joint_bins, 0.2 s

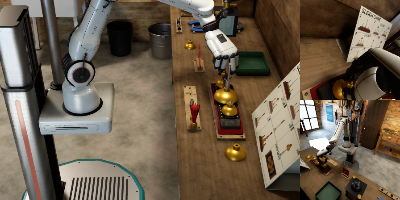R joints -19 19 97 -62 70 76, 669 77 124, 1 0 -100, 56 -83 0, 15, tips 20 48 176, 34 85 178, 9 84 178, -14 60 80, -31 60 72. Torso joints 440. Base. Camera 326 -1452 1040, 1 82 -57, 100 -2 -1

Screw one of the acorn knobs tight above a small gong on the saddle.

128 132 122 127 138 130 0 128 128 128 128 128 128 128 128 128 128 128 128 128 128 128 128 128 128 128
